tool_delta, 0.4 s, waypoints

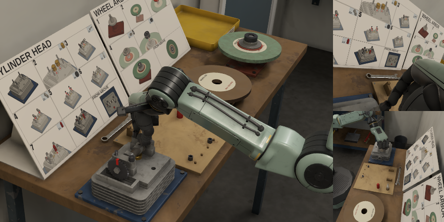R -23 806 1112, -2 100 7, -29 -7 96, 6, tips 22 39 129, 24 75 131, 8 52 90, -13 48 80. Camera 918, 3 55 84, 100 -5 0

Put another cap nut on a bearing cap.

R509506502500500500498t500500500i500498499m500500500r500500500
